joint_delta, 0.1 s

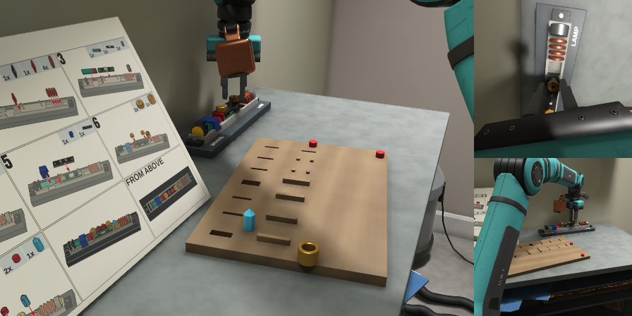R joints 25 30 72 0 77 -152, 868 -376 69, 0 0 -100, -80 -60 0, 26. Camera 218 395 358, 58 -71 -40, -77 -64 1

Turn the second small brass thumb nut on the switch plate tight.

R500500500501501350500
